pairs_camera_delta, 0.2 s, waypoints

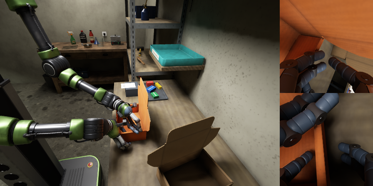R -69 246 675, 55 65 52, 15 54 -83, 48, tips 0 -33 145, 12 30 147, -12 34 147. L -6 183 640, 60 79 -12, 42 -44 -79, 4, tips 0 12 146, 12 -11 146, -12 -6 146. Base. Camera 599, 1 -84 -55

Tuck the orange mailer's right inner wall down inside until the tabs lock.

R: position x=+2 y=+5 z=+2 rotation rx=+0.5 ry=+0.1 rz=+0.4 grip=+3 index index_x=+0 index_y=+0 index_z=+0 middle middle_x=+0 middle_y=+5 middle_z=+2 | L: position x=-4 y=+2 z=+1 rotation rx=+0.8 ry=-0.2 rz=+0.6 grip=+38 thumb thumb_x=+0 thumb_y=-1 thumb_z=+0 index index_x=+0 index_y=-30 index_z=+4 middle middle_x=+0 middle_y=-46 middle_z=+4
